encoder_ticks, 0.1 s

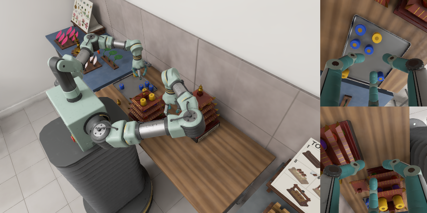R joints 108 45 -96 117 -112 109 81, 428 -198 248, 0 0 -100, -71 70 0, 41, tips 0 -29 146, 25 14 147, -25 14 147. L joints 100 44 -107 92 -112 97 -109, 532 274 160, -1 0 -100, -58 -82 1, 41, tips 0 29 146, 25 -15 147, -25 -14 147. Torso joints 355. Base. Camera -65 -787 1118, 39 56 -73, 78 -63 -6
3271,2556,952,3382,778,3293,2973,41,0,-29,146,25,14,147,-25,14,147,3190,2553,835,3098,775,3149,813,41,0,29,146,25,-15,147,-25,-14,147,355,0,0,2048

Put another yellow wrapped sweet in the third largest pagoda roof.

3272,2556,952,3381,778,3293,2973,41,0,-28,146,25,14,147,-25,14,147,3163,2586,822,3002,778,3121,756,42,0,28,146,25,-14,146,-25,-14,146,355,0,0,2048
